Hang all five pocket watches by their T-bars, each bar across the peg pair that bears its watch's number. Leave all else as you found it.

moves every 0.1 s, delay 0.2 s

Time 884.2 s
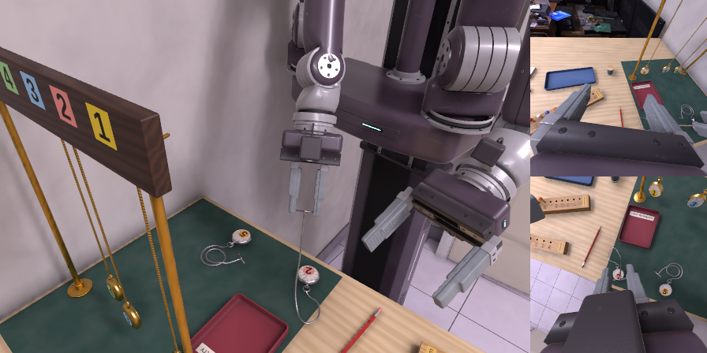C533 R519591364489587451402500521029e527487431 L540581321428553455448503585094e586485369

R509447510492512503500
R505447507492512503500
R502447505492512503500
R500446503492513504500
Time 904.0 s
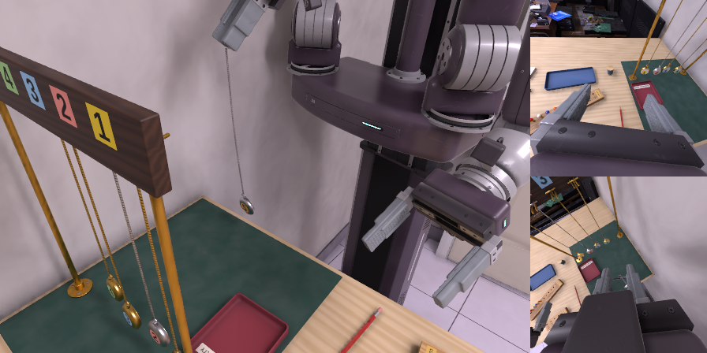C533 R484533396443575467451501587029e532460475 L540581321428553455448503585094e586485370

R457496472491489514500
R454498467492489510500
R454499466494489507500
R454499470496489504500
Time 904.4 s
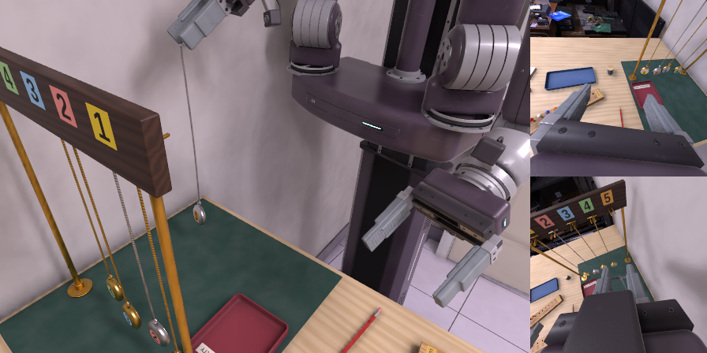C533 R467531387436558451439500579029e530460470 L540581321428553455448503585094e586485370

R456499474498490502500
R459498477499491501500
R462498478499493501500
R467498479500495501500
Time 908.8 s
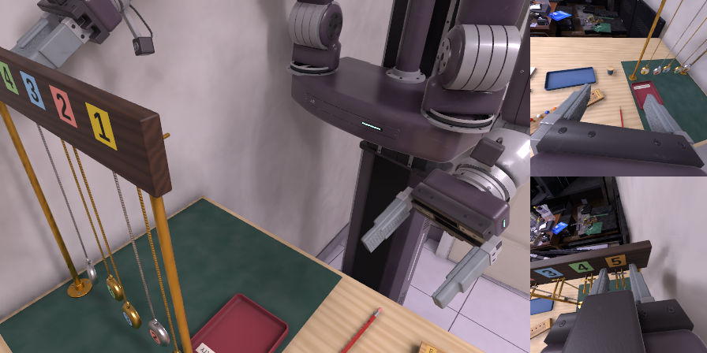C533 R427533357446553435423500564038e501477443 L540582321428553455448503585094e586485370

hold
hold
hold
hold
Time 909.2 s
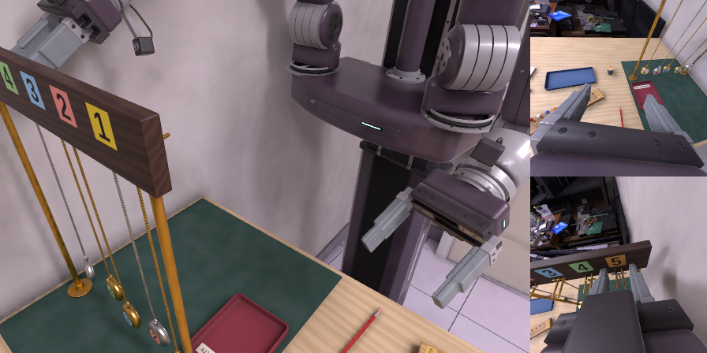C533 R427533357446553435423500563038e501477443 L540582321428553455448503585094e586485370

hold
R505499506
R510499513
R518498523
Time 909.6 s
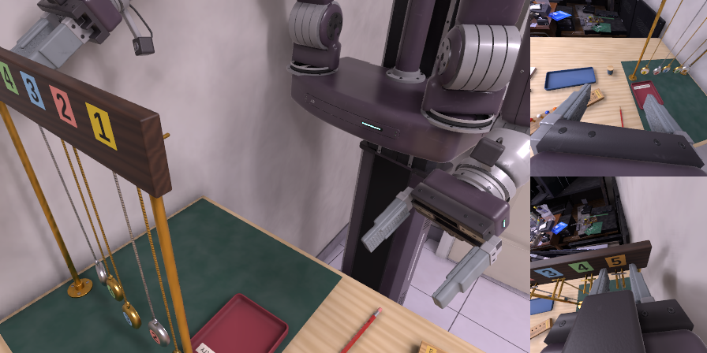C533 R427533357446553435423500564038e501477443 L540582321428553455448503585094e586485370

R524499531
R527500536
R526500535500500500522
R520500527
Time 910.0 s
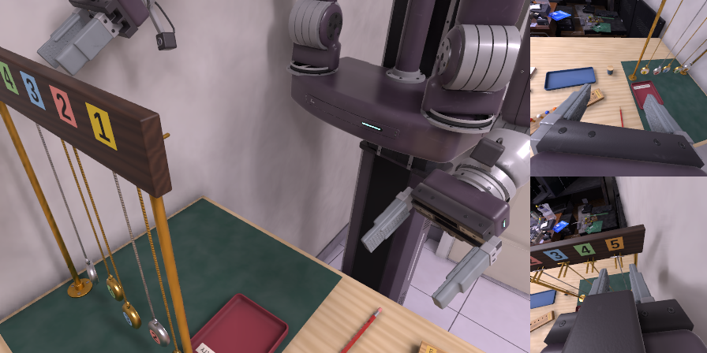C533 R435533366446552434423500564038e509477450 L540582321428553455448503585094e586485370

R513501517
R506502509
hold
hold
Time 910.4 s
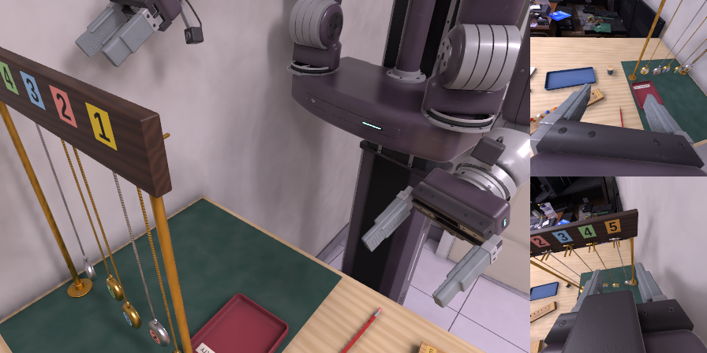C533 R443533376446552434423500563060e518478460 L540581321428553455448503585094e586485370

hold
hold
hold
hold
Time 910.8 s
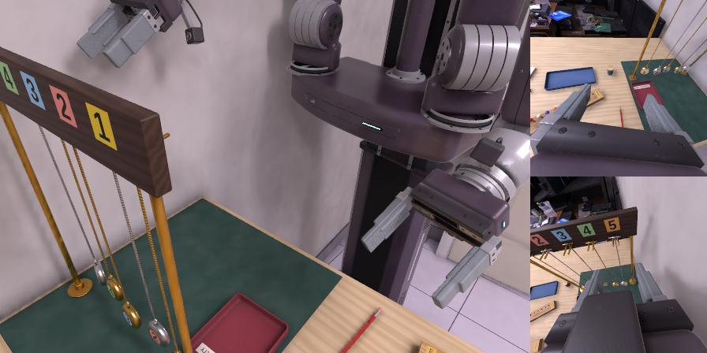C533 R443534376446553435423500564060e518477461 L540582321428553455448503585094e586485370

R500499501
hold
hold
hold
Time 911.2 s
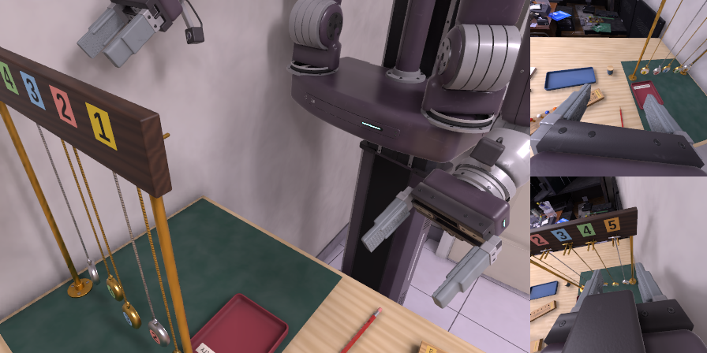C533 R443534376446553434423499564060e518477461 L540581321428553455448503585094e586485370

hold
hold
hold
hold
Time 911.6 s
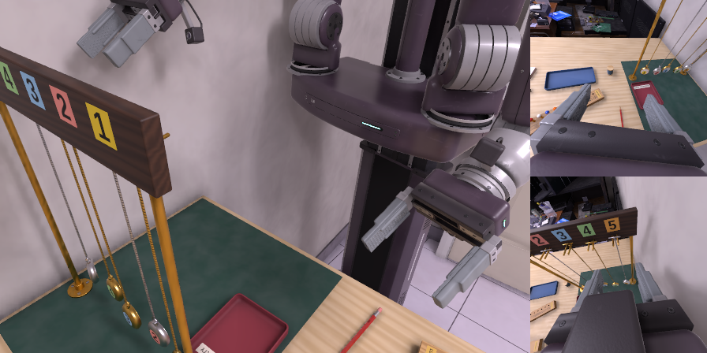C533 R443533376446553434423500564060e518477461 L540581321428553455448503585094e586485370

hold
hold
hold
hold
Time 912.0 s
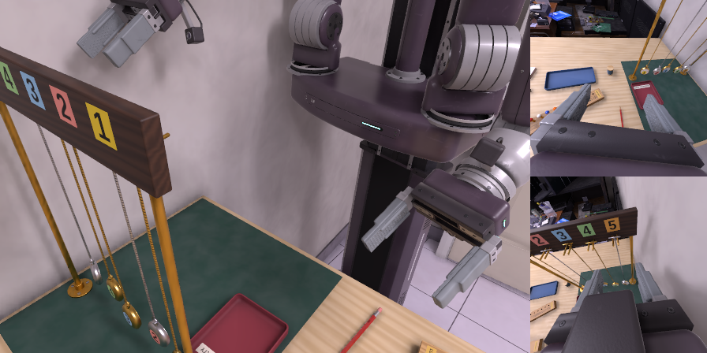C533 R443533376446553434423500564060e518477461 L540581321428553455448503585094e586485370

hold
hold
hold
hold
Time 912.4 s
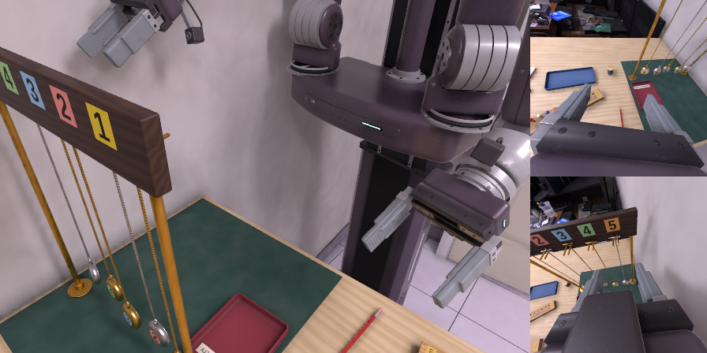C533 R443533376446553434423500564060e518477461 L540581321428553455448503585094e586485370

hold
hold
hold
hold
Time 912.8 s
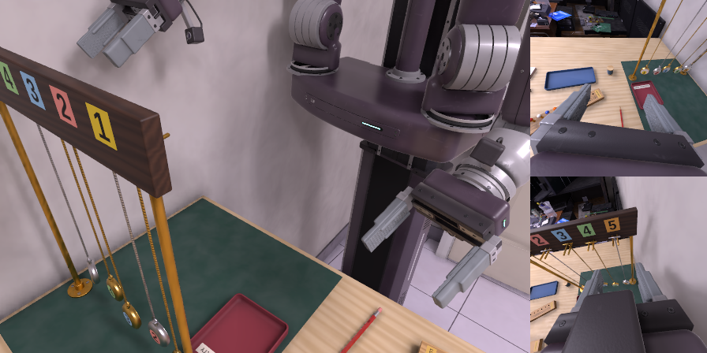C533 R443533376446553434423500564060e518477461 L540581321428553455448503585094e586485370

hold
hold
hold
hold
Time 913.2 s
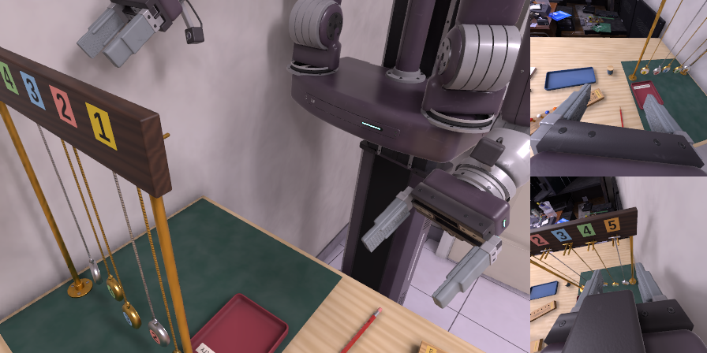C533 R443533376446553434423500564060e518477461 L540581321428553455448503585094e586485370

hold
hold
hold
hold
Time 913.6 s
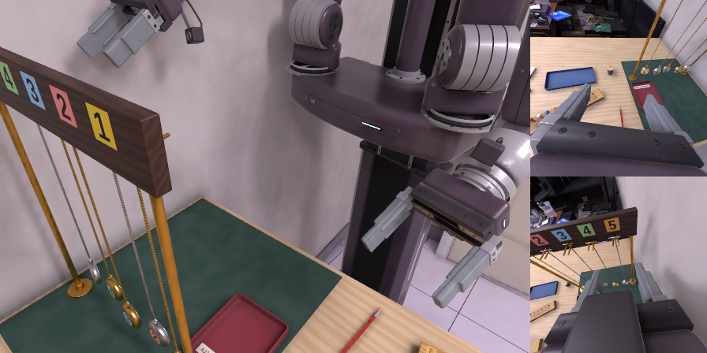C533 R443533376446553434423500564060e518477461 L540581321428553455448503585094e586485370

hold
hold
hold
hold
